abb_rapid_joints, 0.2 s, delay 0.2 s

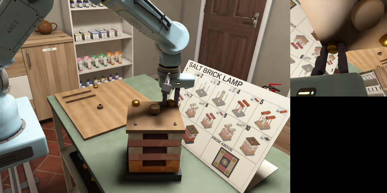R joints 53 42 37 95 -47 62 -82, 530 -267 208, 0 0 -100, -87 50 0, 24. Torso joints 575. Base. Camera 118 -741 544, 51 73 -46, 83 -56 2
MoveAbsJ [53.3,42.0,36.5,95.0,-46.5,62.4,-82.3], vmax, fine, tool0;
g_MoveTo 24.4;
Set_torso [575.3];
Set_base [0.0,0.0,0.0];

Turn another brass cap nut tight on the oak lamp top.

MoveAbsJ [46.3,40.0,26.8,94.0,-37.8,60.2,-36.6], vmax, fine, tool0;
g_MoveTo 0.0;
Set_base [0.0,0.2,0.0];
